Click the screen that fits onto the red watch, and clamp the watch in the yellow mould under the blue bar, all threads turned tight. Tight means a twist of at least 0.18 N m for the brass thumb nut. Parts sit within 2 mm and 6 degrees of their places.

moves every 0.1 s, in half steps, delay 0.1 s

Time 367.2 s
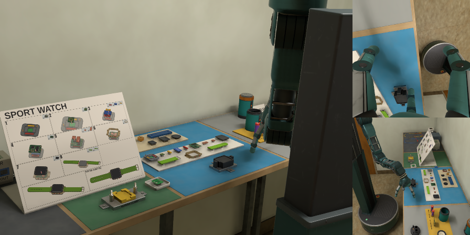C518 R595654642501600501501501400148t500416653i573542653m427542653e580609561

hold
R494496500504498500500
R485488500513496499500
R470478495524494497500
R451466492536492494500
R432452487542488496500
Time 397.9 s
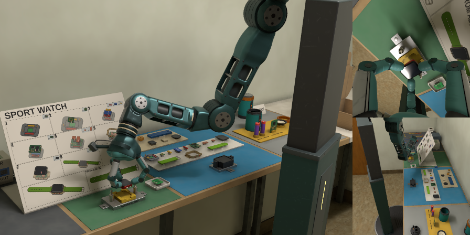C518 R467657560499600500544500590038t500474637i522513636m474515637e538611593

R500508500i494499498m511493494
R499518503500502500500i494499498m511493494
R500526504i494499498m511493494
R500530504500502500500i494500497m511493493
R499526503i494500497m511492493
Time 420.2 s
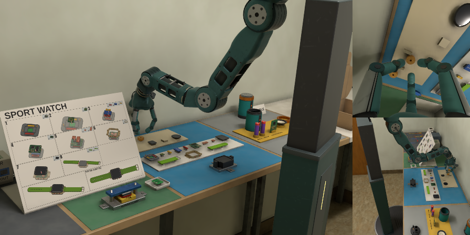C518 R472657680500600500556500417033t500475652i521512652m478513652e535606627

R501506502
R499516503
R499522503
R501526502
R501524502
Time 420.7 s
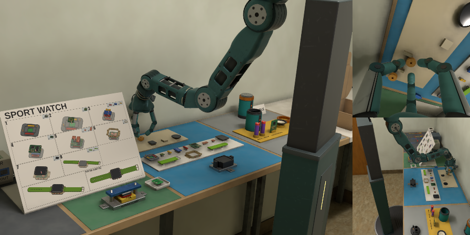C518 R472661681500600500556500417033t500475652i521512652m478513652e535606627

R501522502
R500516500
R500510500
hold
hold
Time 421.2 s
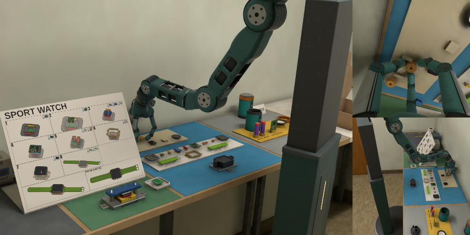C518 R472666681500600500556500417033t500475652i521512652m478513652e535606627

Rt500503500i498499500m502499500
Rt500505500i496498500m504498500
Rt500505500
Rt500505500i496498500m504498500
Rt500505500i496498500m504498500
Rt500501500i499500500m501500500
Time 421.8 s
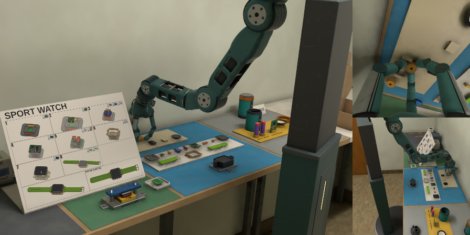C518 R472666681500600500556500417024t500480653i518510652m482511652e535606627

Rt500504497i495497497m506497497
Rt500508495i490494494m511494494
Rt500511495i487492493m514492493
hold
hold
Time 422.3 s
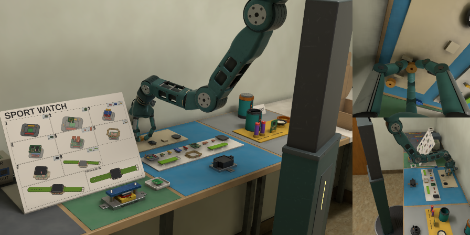C518 R472666681500600500556500417021t500482652i516510652m483510652e535606627

R500494500
R499490498
R501484491503500503500
R503480480507498508500
R507472458513494516500
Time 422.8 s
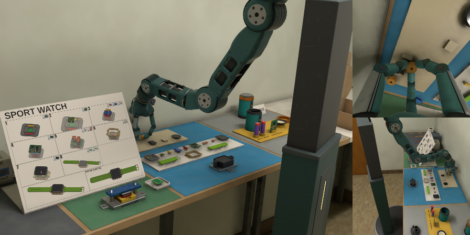C518 R472664680499600501556502417020t500482652i516510652m483510652e536607626

R513468436520490522500
R520466412522486528500
R524466395522482532500
R528466387516478530500
R529468385512476525500
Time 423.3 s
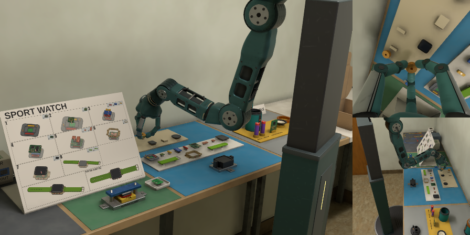C518 R475655661475595517561529426020t500482652i516510652m483510652e558616608

R529472385506472519500
R528474383501470513500
R523478381499468507500
R516484379496466500500
R507492379493464494500
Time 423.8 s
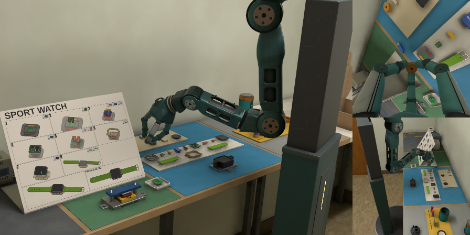C518 R483647629456589513572543446020t500482652i516510652m483510652e584616599

R498498378493460488500
R488504380496458480500
R478510377501456476500
R472516378505456470500
R466518380507456465500
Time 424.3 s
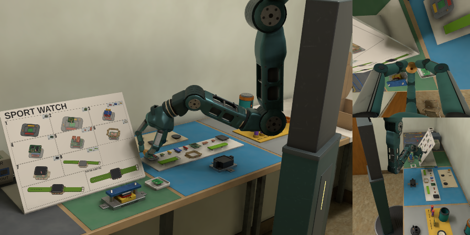C518 R482647596467594497592531475020t500482652i516510652m484510652e580616604

R467518392510458466500
R473516407510464470500
R482510434508474477500
R490504459505484485500
R496502480501492493500
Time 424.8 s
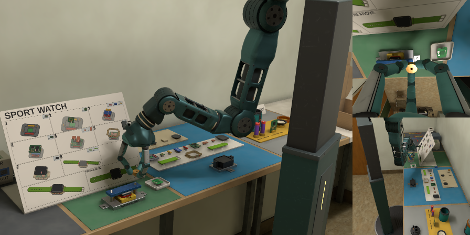C518 R476651570496600500599504510020t500482652i516510652m483510652e554615596

hold
hold
hold
hold
hold
hold
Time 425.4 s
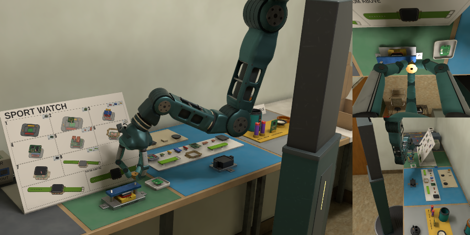C518 R475652567499600500599501514020t500482652i516510652m484510652e551615594

R500506500499502498500
R500514500
R500518500500502500500
R500518500500504500500
R500514500
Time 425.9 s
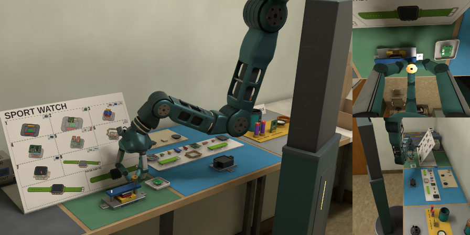C518 R475655567500600500599500512020t500482652i516510652m484510652e551615594

R500508500500504500500
R500502500501524502500
R500502500502550499500
R501502502502578499500
R501502502500602500500
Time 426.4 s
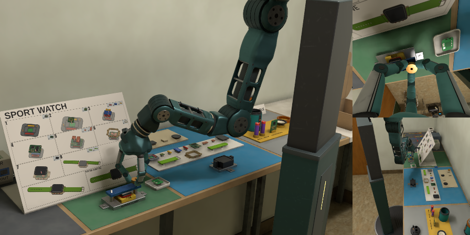C518 R475656567500600500597500476020t500483652i516509651m483510652e549614592

R501502502500612500500
R500502500500610500500
R500502500502596499500
R500502500502574499500
R500502500500540500500
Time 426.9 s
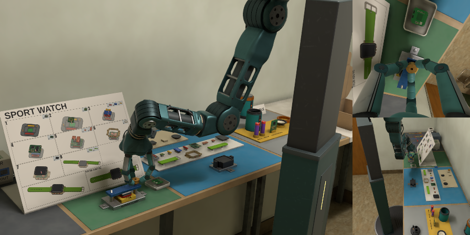C518 R476656567500600500544500410020t500483652i516510652m483510652e540610585

R500500500500512500500
Rt500509496m513493493
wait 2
R500502500t500505498i494496497m507497497
Rt500501500i499500500m500500501
Rt500499500i501500500m499501500
Rt500498500i501501500m499501500
hold
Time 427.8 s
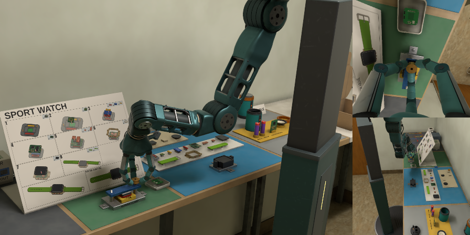C518 R476656567500600501534501406023t500481652i518510652m482510653e538609584

hold
R500500500500474500500t500499500i501501500m499501500
R499502498499426498500
R502502499499394498500
R503500501498384501500t500498500
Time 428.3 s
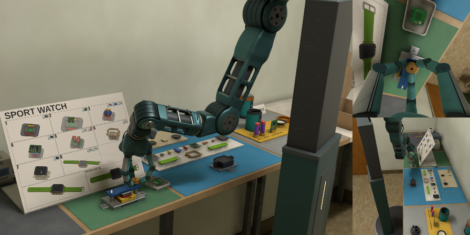C518 R475657567501600500557500418026t500479652i519511652m481511652e541611585

R501500502498382501500t500501500i499500500m501500500
R501500502498382501500t500505499i495497499m505497498
R498498501499410503500t500509497i490494496m511494495
R498498501499458503500t500511495i488493494m513493493
R500500500500516500500
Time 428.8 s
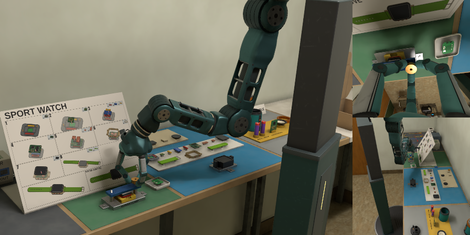C518 R476657567500600500600500507022t500481652i516510651m483510651e552615594

R500500500502574499500m511494495
R500500500500608500500
R500500500501618502500
R500500500501618502500t500504498i495497498m505497498
R499500498500618500500t500499500i500500501m500500499
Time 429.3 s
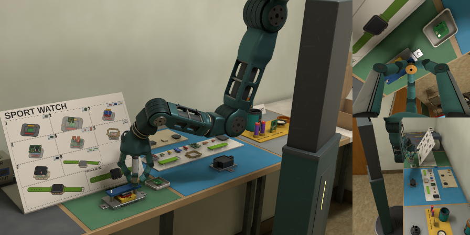C518 R476657567500600500576500435020t500482652i516509651m484509651e544612587

R497498499502564499500i501501500m499500500
R498500501502468499500t500499500i501501500m499501500
R500500500499404498500t500499500
R503500501499384498500
R503500501498382501500i501500500m498501501
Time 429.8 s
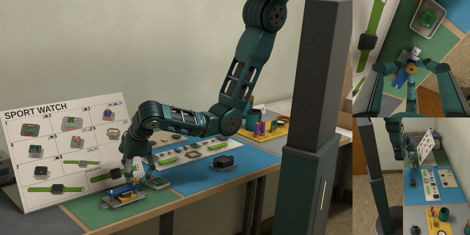C518 R476657567501600500573500432025t500479652i518511652m482510651e544612587

R500500500498382501500t500504499i496497499m504498499
R498500501499436503500t500508497i491495496m509495496
R498500501501532502500t500510496i488493494m512493494
R500500500500596500500
R500500500500616500500
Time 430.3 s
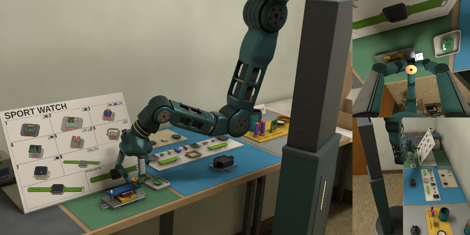C518 R476657567500600500599500485021t500481651i516509651m484509651e550615593

R500500500500618500500t500504499i495497498m505497498
R500498500502618499500t500499500i500500501m499500500
R500498500502564499500i501500500
R500500500502470499500t500499500i501501500m499501500
R500500500500404500500i500500499
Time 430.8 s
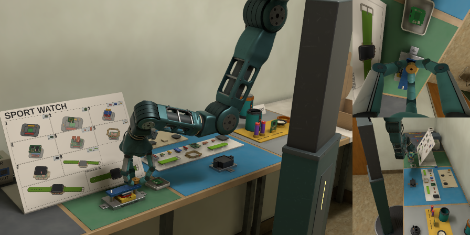C518 R476657567500600500545500411023t500480652i517510652m483510651e540610585

R501500502500384500500
R501500502500382500500t500499500i501501500m499501501
R501500502500382500500t500503499i496498499m503498499
R498500501501436502500t500508497i491495496m508495496
R498500501501532502500t500510496i488493494m512493494
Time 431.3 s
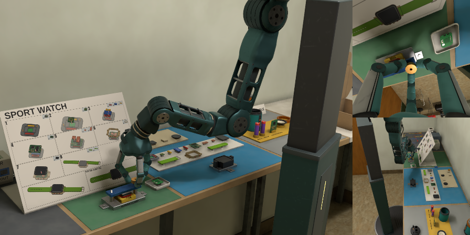C518 R476657567501600501600499493025t500479652i518510651m482510651e551615593

R502500499500596500500i489494495
R499500498500618500500
R499500498500620500500t500504498i495497498m505497498
R500498500500618500500t500501500i500500499m499500500
R498498501502564499500t500499500i501500500m499501500
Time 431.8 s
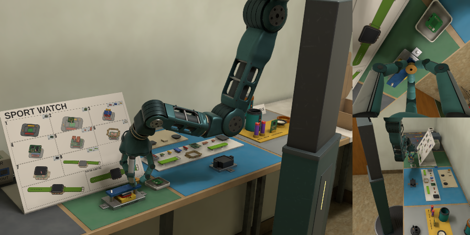C518 R476657567500600500569500427021t500481651i516509651m484509651e544612587

R499500498502470499500t500499500
R502500499500404500500
R503498501500384500500
R501498502500384500500t500499501i502501501m499501502
R499500503500384500500t500503499i497498499m502499499
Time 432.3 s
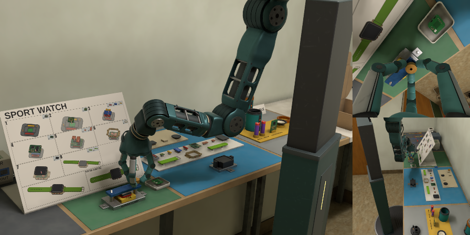C518 R476657567501600500592500460024t500479652i518510651m483510651e549614591

R498502501500436500500t500507497i492495496m508495496
R498500501501530502500t500511495i487493494m512493494
R500500500500596500500t500509497
R500500500500616500500t500508497i490494495
R500500500501620502500t500504499i495497498m505497498
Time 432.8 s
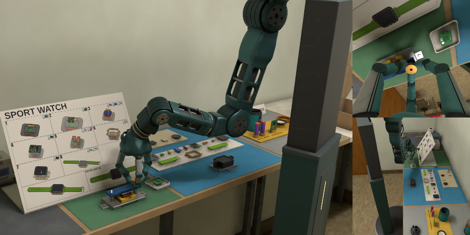C518 R476657567501600500594499465020t500482651i516509651m484509651e549614591

R499500498501620502500t500500499i500500499m499500500
R500498500502564499500t500499500i501500500
R500500500501470497500
R500500500499404498500
R503500501500384500500
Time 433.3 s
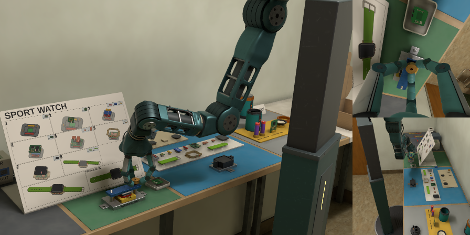C518 R475657567500600500557500418024t500480651i518510651m483510651e541611586

R503498501500382500500t500499500i502501501m498501501
R501500502500382500500t500503499i497498499m503499499
R498500501499410503500t500507498i492495497m508495497
R498500501499458503500t500510496i488493495m512493495
Rt500507497i492495496m509495496
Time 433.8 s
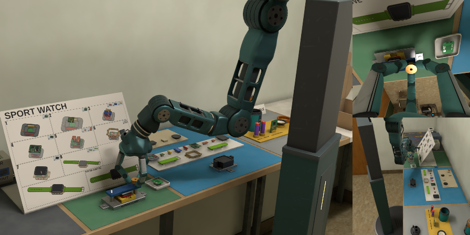C518 R476657567500600500600500507022t500481651i517510651m483510651e552615594

Rt500504498i494497497m506496497
R500500500500500500500
R500500500500526500500
R500500500502574499500
R500500500502606499500
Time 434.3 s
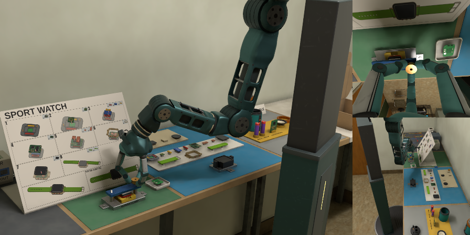C518 R476657567500600500600500504021t500481651i516509651m484509651e552615594

R500500500500618500500
R500500500500620500500t500503499i497498499m504498499
R500500500500618500500t500501500i500500501m500500501
R500500500501564502500t500499500i501500500m499500500
R500500500502470499500t500499500
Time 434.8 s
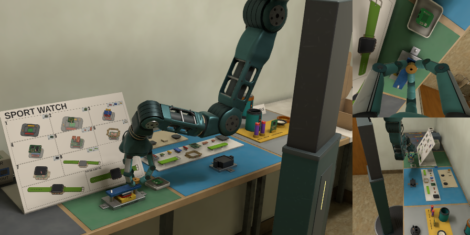C518 R476657567500600500551500414022t500481652i517510651m483510652e541611585

R500500500499404498500i500500499
R500500500500384500500
R501500502500382500500t500499501i501501501m499500501
R501500502500382500500t500503499i496498499m504497499
R498500501499436503500t500508497i491495496m510494496
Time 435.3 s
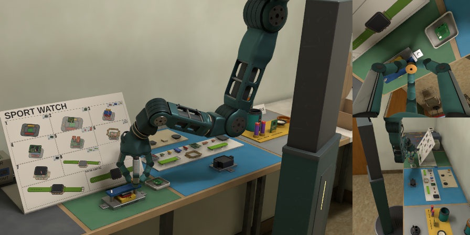C518 R476657567501600501595499470025t500479652i518511651m482510652e549614591

R498500501499530503500t500510495i488493494m513493493
R500500500500596500500t500507497i491495496m510494495
R500500500500618500500t500507497i491495496m511494494
R500498500500618500500t500504499i495497498m505497498
R500498500500618500500t500501500i499500500m500500501
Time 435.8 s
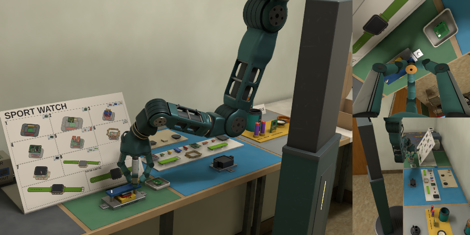C518 R476657567500600500583500444020t500481651i516509651m484509651e546613589

R500498500502564499500t500499500i501500500m499501500
R499500498502470499500i501501500
R500500500500404500500
R501500502500382500500
R501498502500382500500
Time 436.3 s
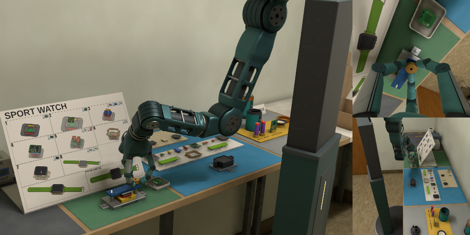C518 R476657567501600500573500432024t500479652i518511651m483510651e544612587

R500500500498382501500t500504499i495497498m506497498
R498500501498436501500t500508497i490494496m511494495
R500500500498530501500t500509496i489493495m512493494
R500500500500596500500
R500500500501616502500
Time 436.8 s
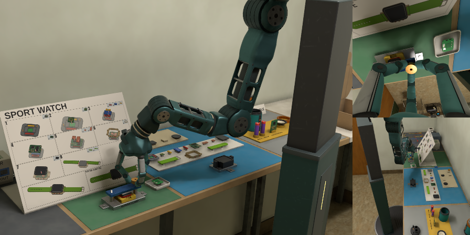C518 R476657567501600500599499485021t500481651i516509651m484509651e550615593

R500500500501620502500t500504499i495497498m506497498
R500500500500618500500t500500501i500500501m500500501
R498498501502564499500t500499500i501500500m499500500
R500500500502470499500t500499499i501501499m499501499
R500500500499404498500t500499499i500500499
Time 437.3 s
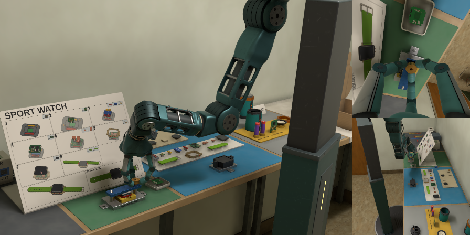C518 R476657567500600500545500411023t500480652i517510652m483510652e540610585

R501500502500384500500
R501500502498382501500t500498501i502501501m499501501
R500500500498382501500t500502500i497498499m504498499
R498498501499436503500t500507497i491495496m509495496
R498500501501532502500t500510496i488493494m512493494
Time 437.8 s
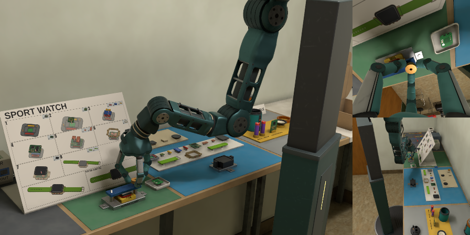C518 R476657567501600500600499493025t500479652i518510651m482510651e551615593

R500500500500596500500i490494495
R500498500500616500500
R500500500500618500500t500504499i495497498m505497498
R499500498500618500500t500500499i500500501m499500500
R498498501503564501500t500499500i501500500
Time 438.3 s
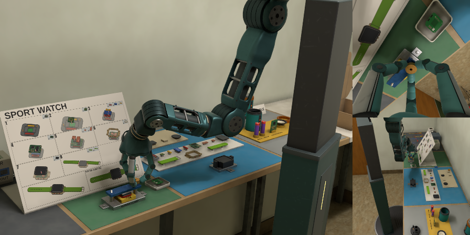C518 R476657567500600500569500427021t500481651i516509650m484509651e544612587

R500498500502470499500
R500500500499404498500
R501500502500384500500
R501500502498382501500t500498501i501501501m498501501
R500500500498382501500t500502500i496498499m503498499
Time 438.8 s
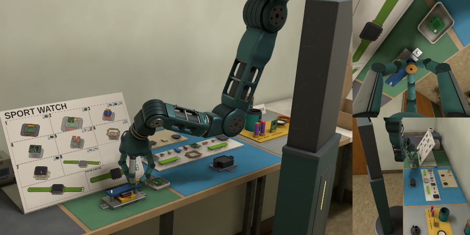C518 R476657567501600501587500450024t500480651i518510651m483510651e547613590

R498500501499436503500t500507497i491495496m509495496
R498500501501532502500t500509496i488493494m512493494
R500500500500596500500t500506498i492495496m509495496
R499500498500616500500t500504499i494497498m507496497
R499500498500618500500t500502499i497498499m504498499
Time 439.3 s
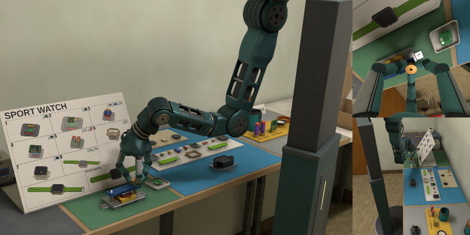C518 R476657567500600500594500465021t500481651i516509650m484509651e549614591

R500500500500620500500t500500499i499500500m499500500
R498498501502566499500i500500499
R497500499502470499500
R499500498499404498500
R503500501500384500500
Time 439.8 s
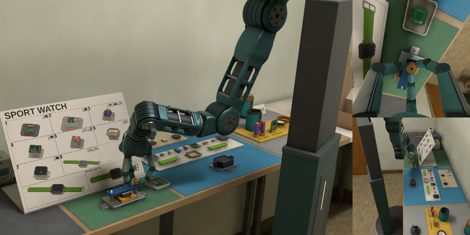C518 R475657567500600500557500418024t500480650i518511651m483510651e541611586

R503500503500382500500t500496502i502501502m499501502
R501500502500382500500t500500501i498499499m502499499
R498500501499410503500t500505498i492496497m508495496
R498498501499458503500t500510496i487493494m512493494
hold
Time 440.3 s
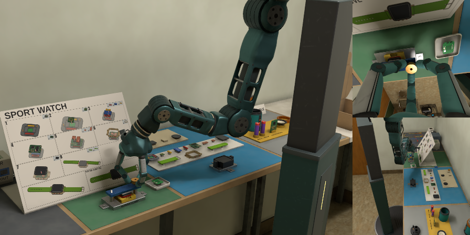C518 R476657567500600500600500507023t500480651i517510651m483510651e552615594

R498498501t500504499i494496498m506496498
R498498501500500500500
Rm507496497
Ri493496497
R500500500500526500500
R500502500500574500500i492496496m508496496
R500502500500606500500i493496496
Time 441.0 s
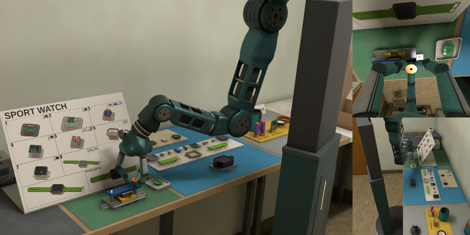C518 R476657567500600500600500504021t500481651i516509651m484509651e552615594

R500500500500616500500
R500500500500620500500t500502499i496498498m504498498
R500500500502618499500t500501500i500500501m500500501
R498500501502564499500t500499500i501501500m499501500
R500500500500470500500t500499500
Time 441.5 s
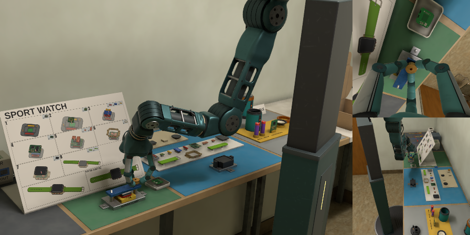C518 R476657567500600500551500414022t500480651i517510651m483510651e541611585

R502500499499404498500
R503500501500384500500
R501500502498382501500t500499501i501501501m499501501
R501500502500382500500t500503499i496498499m504498499
R498500501501436502500t500508497i491495496m510494496
